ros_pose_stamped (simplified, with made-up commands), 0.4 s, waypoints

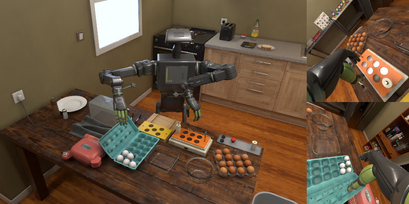R 523 -351 1056, 0 1 -100, 95 30 0, 96, tips 15 -12 123, 21 106 124, 4 106 125, -13 107 122, -28 104 102. L 400 89 975, 1 -3 -100, -73 -69 1, 45, tips 15 -17 124, 23 -76 125, 6 -77 126, -10 -40 66, -22 -39 60. Base. Camera 1745 -165 1910, -86 0 -52, -1 100 1
right_pose: {position: {x: 0.5230, y: -0.3506, z: 1.0559}, orientation: {x: -0.593, y: -0.805, z: -0.005, w: 0.002}}
right_gripper: {position: 0.0960}
right_thumb: {thumb_x: 0.0149, thumb_y: -0.0120, thumb_z: 0.1231}
right_index: {index_x: 0.0211, index_y: 0.1056, index_z: 0.1242}
right_middle: {middle_x: 0.0040, middle_y: 0.1063, middle_z: 0.1253}
right_ring: {ring_x: -0.0125, ring_y: 0.1067, ring_z: 0.1216}
right_little: {little_x: -0.0281, little_y: 0.1044, little_z: 0.1022}
left_pose: {position: {x: 0.3996, y: 0.0892, z: 0.9752}, orientation: {x: 0.918, y: -0.397, z: 0.012, w: 0.009}}
left_gripper: {position: 0.0446}
left_thumb: {thumb_x: 0.0149, thumb_y: -0.0168, thumb_z: 0.1244}
left_index: {index_x: 0.0232, index_y: -0.0761, index_z: 0.1251}
left_middle: {middle_x: 0.0060, middle_y: -0.0767, middle_z: 0.1256}
left_ring: {ring_x: -0.0099, ring_y: -0.0401, ring_z: 0.0661}
left_little: {little_x: -0.0216, little_y: -0.0389, little_z: 0.0598}
base: {forward: 0.0000, left: 0.0000, turn_left: 0.000}

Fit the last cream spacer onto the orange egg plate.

right_pose: {position: {x: 0.5230, y: -0.3511, z: 1.0556}, orientation: {x: -0.593, y: -0.805, z: -0.004, w: 0.002}}
left_pose: {position: {x: 0.4320, y: 0.2483, z: 0.9414}, orientation: {x: 0.914, y: -0.405, z: 0.009, w: 0.006}}
left_gripper: {position: 0.0444}
left_thumb: {thumb_x: 0.0145, thumb_y: -0.0168, thumb_z: 0.1243}
left_middle: {middle_x: 0.0060, middle_y: -0.0769, middle_z: 0.1255}
left_ring: {ring_x: -0.0099, ring_y: -0.0401, ring_z: 0.0663}
left_little: {little_x: -0.0214, little_y: -0.0389, little_z: 0.0598}
base: {forward: 0.0001, left: 0.0000, turn_left: 0.000}
